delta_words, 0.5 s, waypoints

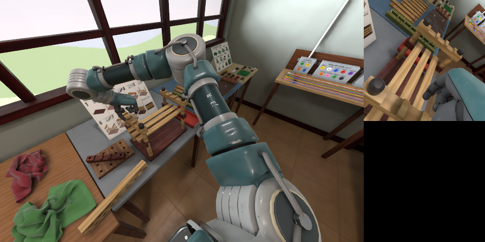R -240 379 428, 0 100 -2, 66 1 75, 29, tips 14 16 124, 15 78 125, 6 43 74, -10 40 66, -22 40 59. Base. Camera 670, 0 70 71, 100 0 0

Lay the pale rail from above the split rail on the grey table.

R left 1 down 38 near 1 tipaway 1 close 4t501502501i501497501m500500500r500500501l501499500 B500500500
